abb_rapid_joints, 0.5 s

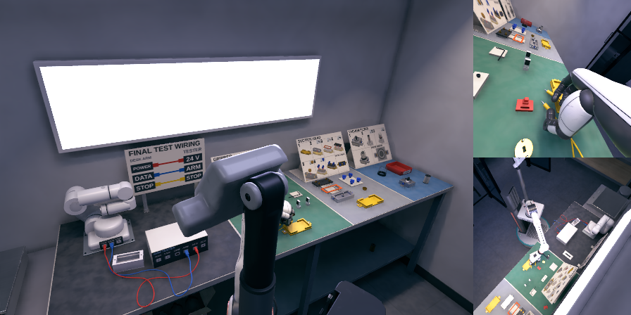R joints 52 37 93 -79 61 113, 347 -633 20, 3 -26 -97, -72 -67 16, 8, tips 24 46 155, 25 88 157, 9 62 105, -14 57 94, -30 55 85. Torso joints 483. Base. Camera -213 385 921, 59 -68 -42, -75 -66 2
MoveAbsJ [52.0,37.2,92.8,-78.8,61.2,113.1], vmax, fine, tool0;
g_MoveTo 8.0;
Set_thumb [24.0,45.7,154.9];
Set_index [25.0,88.0,157.1];
Set_middle [9.1,62.0,105.1];
Set_ring [-14.1,57.0,93.6];
Set_little [-30.0,55.4,84.6];
Set_torso [482.9];
Set_base [0.0,0.0,0.0];

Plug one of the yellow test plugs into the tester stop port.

MoveAbsJ [52.1,39.1,93.2,-80.3,59.2,116.9], vmax, fine, tool0;
Set_thumb [24.1,45.1,154.9];
Set_index [24.9,87.9,157.0];
Set_middle [9.0,61.7,104.5];
Set_ring [-14.2,57.2,93.2];
Set_little [-30.0,55.9,84.2];
Set_base [0.0,-0.1,0.0];
